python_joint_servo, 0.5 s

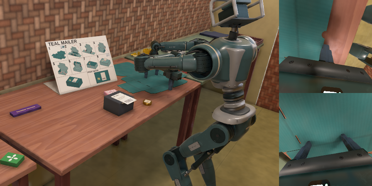R joints 79 7 -86 59 -101 86 -128, 556 -24 15, 1 0 -100, 1 100 0, 100. L joints 76 25 -91 118 -104 90 2, 331 45 15, -1 1 -100, -100 1 1, 0. Torso joints 328. Base. Camera -649 1455 723, 60 -69 -41, -72 -69 10
right.servo_j([1.376, 0.123, -1.503, 1.026, -1.766, 1.498, -2.233])
right.gripper.move(0.100)
left.servo_j([1.318, 0.444, -1.594, 2.052, -1.818, 1.565, 0.028])
left.gripper.move(0.000)
torso.move(0.328)
base.move(0.000, 0.000, 0.000)

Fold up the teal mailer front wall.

right.servo_j([1.350, 0.127, -1.504, 1.013, -1.765, 1.465, -2.248])
left.servo_j([1.439, 0.441, -1.559, 2.122, -1.924, 1.624, 0.097])
